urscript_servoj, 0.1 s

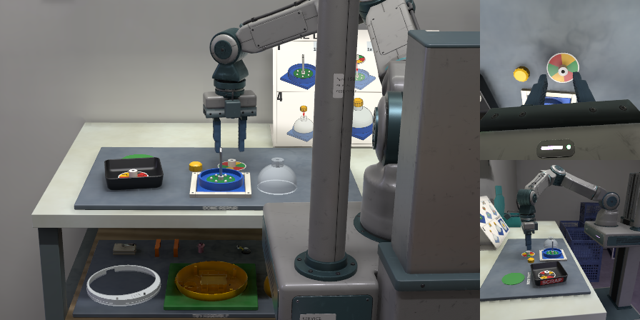R joints 9 66 62 85 -61 67 -123, 588 259 63, 0 0 -100, 14 -99 0, 42. Torso joints 534. Base. Camera -1091 331 627, 94 -5 -33, -5 -100 1
servoj([0.1601, 1.1446, 1.0886, 1.4916, -1.0687, 1.1717, -2.1554])
rq_move(159)
set_torso([0.534])
set_base([0.000, 0.000, 0.0000])

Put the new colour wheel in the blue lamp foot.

servoj([0.1653, 1.1495, 1.0812, 1.4945, -1.0735, 1.1640, -2.1591])
set_base([0.000, 0.000, 0.0001])
